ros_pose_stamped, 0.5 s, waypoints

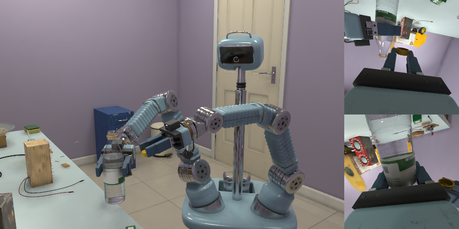R 608 -381 131, 98 13 -14, -14 99 0, 64. L 580 -283 191, 63 -73 -26, 76 65 0, 31. Camera 1373 -65 463, -96 -18 -21, -18 98 -1
right_pose: {position: {x: 0.6083, y: -0.3810, z: 0.1305}, orientation: {x: -0.051, y: 0.754, z: 0.044, w: 0.653}}
right_gripper: {position: 0.0639}
left_pose: {position: {x: 0.5802, y: -0.2830, z: 0.1906}, orientation: {x: 0.330, y: 0.722, z: -0.254, w: 0.552}}
left_gripper: {position: 0.0305}

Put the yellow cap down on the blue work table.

right_pose: {position: {x: 0.6714, y: -0.4944, z: 0.1318}, orientation: {x: 0.012, y: 0.755, z: -0.008, w: 0.656}}
right_gripper: {position: 0.0603}
left_pose: {position: {x: 0.6137, y: -0.3417, z: 0.1170}, orientation: {x: 0.315, y: 0.727, z: -0.243, w: 0.560}}
left_gripper: {position: 0.0241}
